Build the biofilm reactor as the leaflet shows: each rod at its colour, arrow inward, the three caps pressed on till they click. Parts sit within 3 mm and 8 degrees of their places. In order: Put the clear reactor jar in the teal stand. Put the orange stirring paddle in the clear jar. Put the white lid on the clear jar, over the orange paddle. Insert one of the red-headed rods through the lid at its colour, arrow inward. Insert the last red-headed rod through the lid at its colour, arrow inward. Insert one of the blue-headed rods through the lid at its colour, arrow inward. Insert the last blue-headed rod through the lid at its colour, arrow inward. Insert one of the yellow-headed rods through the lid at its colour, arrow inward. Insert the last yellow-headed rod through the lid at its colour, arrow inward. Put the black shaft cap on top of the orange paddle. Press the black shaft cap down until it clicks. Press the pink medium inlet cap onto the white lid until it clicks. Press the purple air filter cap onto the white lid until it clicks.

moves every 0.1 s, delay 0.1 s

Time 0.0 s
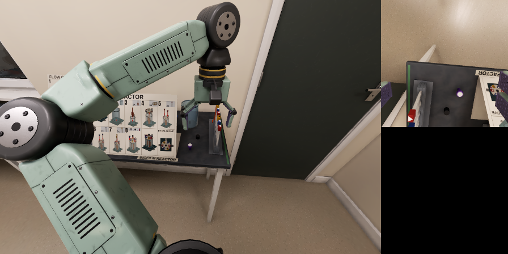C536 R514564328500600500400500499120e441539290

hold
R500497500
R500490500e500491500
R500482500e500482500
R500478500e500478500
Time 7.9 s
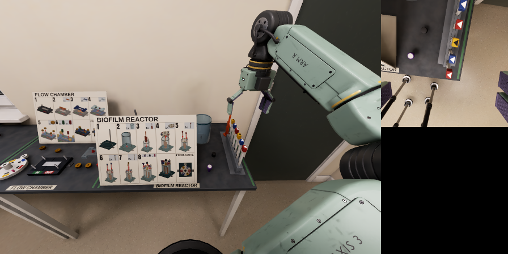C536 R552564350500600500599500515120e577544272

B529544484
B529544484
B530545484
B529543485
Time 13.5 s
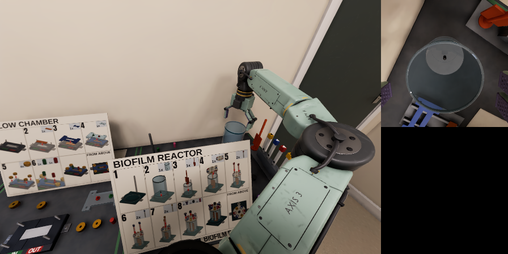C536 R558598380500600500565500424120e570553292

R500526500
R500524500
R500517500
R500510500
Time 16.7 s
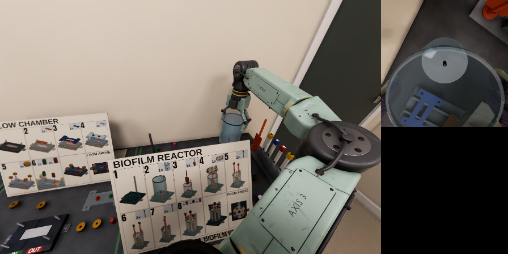C536 R551596376500600501567500426104e570552290

R446495477500495501500
R442495475499494501500
R441495475499494501500e495494502
R440494475499494501500e496504509
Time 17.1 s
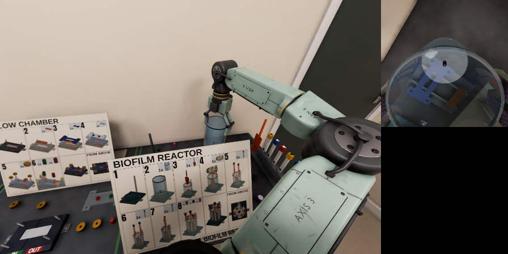C536 R528594366500600501573500432104e570548287

R440494474500494501500e494507514
R441495475500494501500e489500515
R441495475499494500500e484493515
R441494475499494500500e481496520
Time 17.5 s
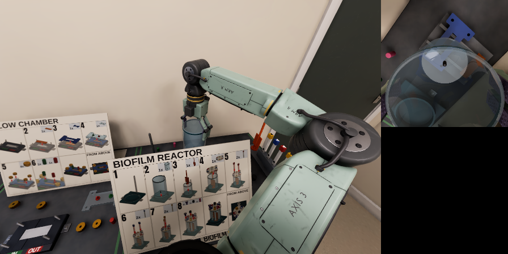C536 R502592355500600501579501438104e567548292

R441494475500494501500e480504526
R442495476500494501500e477501525
R443495476500494501500e471493523
R448495478500495500500e471499524
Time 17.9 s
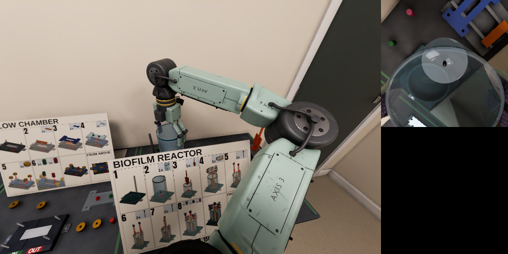C536 R477590344500600501584501446104e557547301

R458496482500496501500e474507524
R470498487500497501500e480506517
R482498492
R492498496
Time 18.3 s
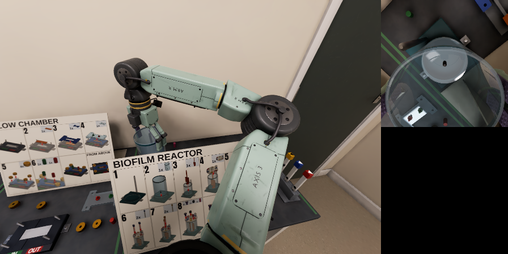C536 R461588337500600501587501450104e547547310

hold
hold
hold
R500504500
R500510500
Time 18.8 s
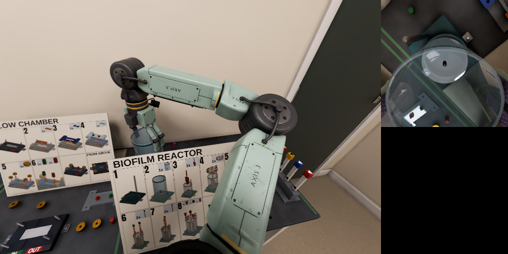C536 R460588337499600501587501450104e545547311

R501515499
R501517499
R501518499
R501518499
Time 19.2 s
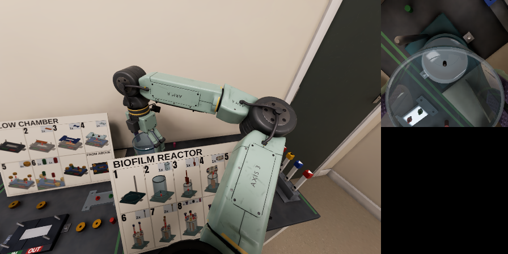C536 R460594337499600501587501450104e546549311

R500518499
R500516499
R500513499
R500512500
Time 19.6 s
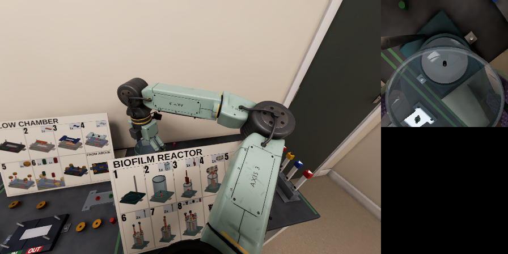C536 R460602336499600501587501450104e547552312

R500510500
R500508500
R500505500
R500501500
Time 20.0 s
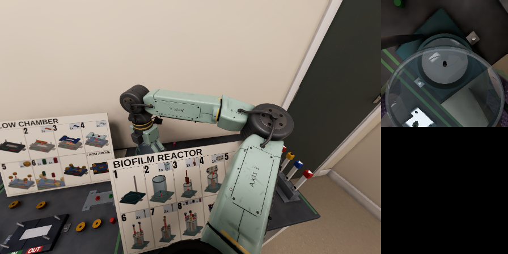C536 R460607336499600501587501450104e548554313

hold
hold
R500501500500500500516
hold
hold
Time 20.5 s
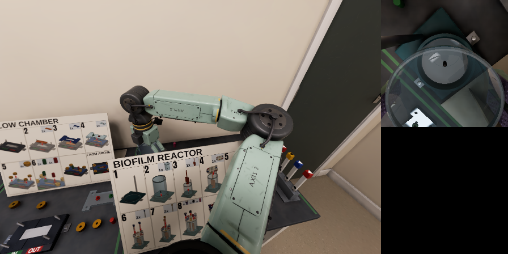C536 R460607336499600501587501450104e548554313

hold
hold
hold
R500496500
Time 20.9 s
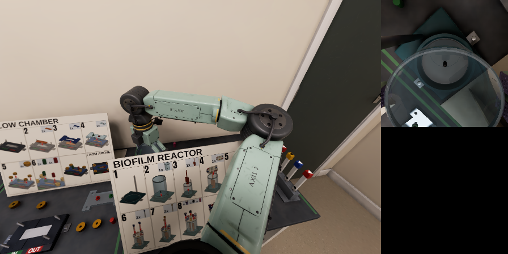C536 R460607336499600501587501450120e548554313

R500489500
R500478500e498494499
R501465500
R500461500
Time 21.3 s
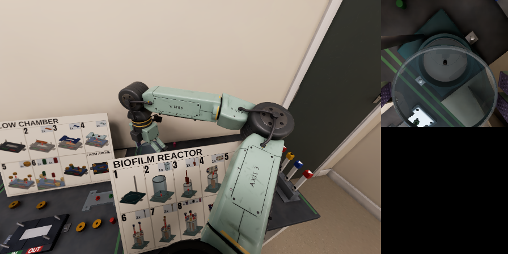C536 R460602336499600501587501450120e547553312

R500465500
R506476502
R517484505
R532489509
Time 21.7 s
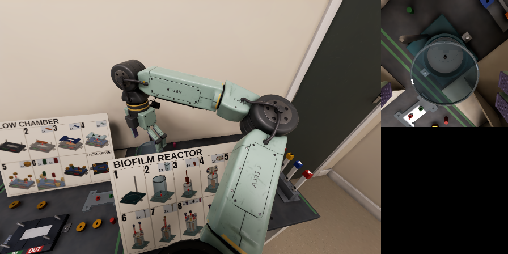C536 R461588337499600501587501450120e546547310

R547491514499501500500
R557494518499502500460e533513480
R563496519500502500460e533515478
R564497519500501499460
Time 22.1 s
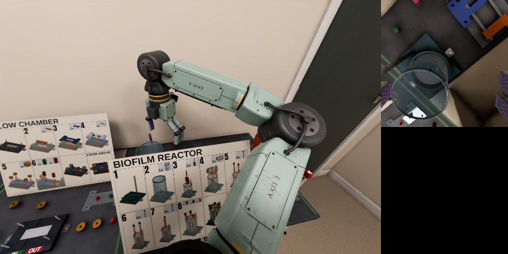C536 R480584342499600500586501449120e557550303

R565498520500502499460e526500470
R566499520500502499460e522496469
R565498520500502499460
R566498520500502499460
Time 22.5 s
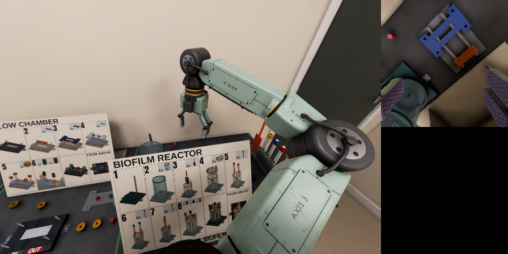C536 R507583351499600500585501447094e569552291

R565499520500501499460e510496481
R565498520500501499460e506492484
R566497520501502499460
R566498520501502499500
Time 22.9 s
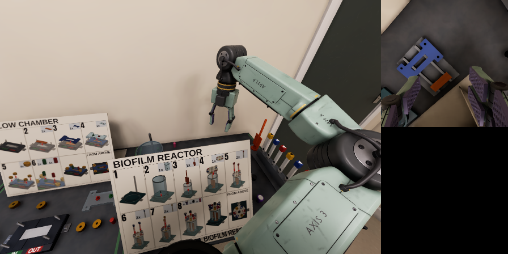C536 R535582359499600500584501445057e574552284

R566499521500502499500
R565498521500502499500
R564498520
R562498520501501499500
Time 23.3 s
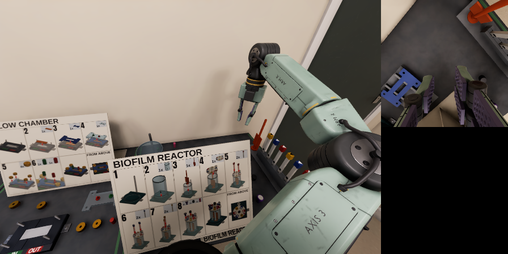C536 R563581368499600499582501443026e574553285

R555499519501502499500
R543499515
R529499510
R514499506500500498500
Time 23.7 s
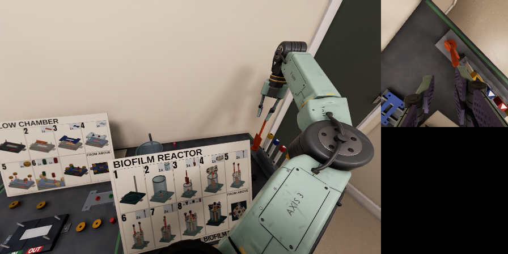C536 R587581375498600500581502441026e568553294

R504499503
hold
R500500501
hold
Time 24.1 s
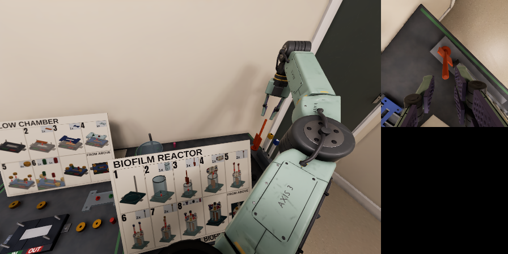C536 R591580376499600500581500441026e565553297

hold
hold
R500504500
R500510500
R500519500
